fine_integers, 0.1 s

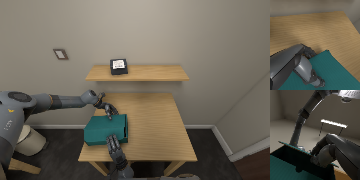R 384 151 906, 88 45 12, -13 -1 99, 5, tips 16 35 124, 24 53 124, 6 60 124, -14 62 122. L 555 156 888, -60 -53 -60, -77 19 61, 85, tips 17 3 123, 28 -98 125, 6 -99 125, -17 -99 120. Base. Head 0 42. Camera 132 0 1521, 74 0 -67, 0 -100 0
38400,15074,90593,8397,14516,15866,498,1580,3485,12374,2402,5298,12426,560,5969,12426,-1388,6167,12152,55459,15599,88759,15734,-15550,-755,8501,1674,299,12324,2823,-9765,12502,560,-9939,12468,-1727,-9894,12044,0,0,0,2,7335

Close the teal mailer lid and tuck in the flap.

39057,15267,89973,9054,14983,15602,11,1721,3645,12350,2400,5428,12431,560,5899,12441,-1387,6113,12049,54912,15433,88580,15616,-15438,-933,6909,1689,287,12328,2820,-9525,12522,560,-9047,12467,-1627,-9088,12143,-5,0,2,-16,7333
